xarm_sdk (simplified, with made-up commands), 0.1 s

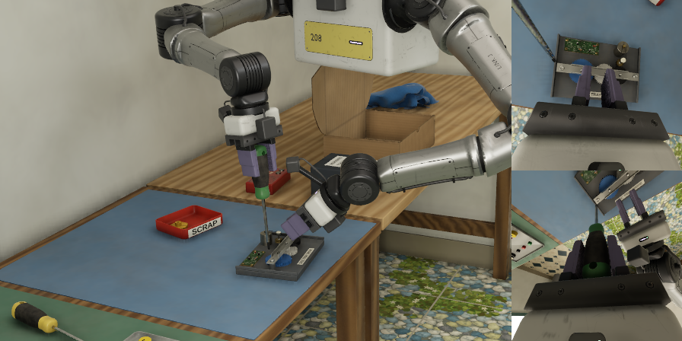R 490 183 218, -1 14 -99, -100 -1 1, 32. L 417 193 79, 33 -70 -64, -90 -44 1, 19. Base. Camera 1454 1329 707, -61 -73 -31, -76 65 -5
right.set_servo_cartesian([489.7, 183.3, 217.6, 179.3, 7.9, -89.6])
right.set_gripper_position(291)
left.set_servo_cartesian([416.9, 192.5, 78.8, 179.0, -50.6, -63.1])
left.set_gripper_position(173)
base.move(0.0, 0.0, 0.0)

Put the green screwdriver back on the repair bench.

right.set_servo_cartesian([503.6, 159.2, 217.3, 179.0, 15.8, -86.1])
right.set_gripper_position(0)
left.set_servo_cartesian([436.4, 188.3, 91.9, 178.5, -55.6, -64.7])
left.set_gripper_position(417)
base.move(-0.1, 0.0, 0.0)
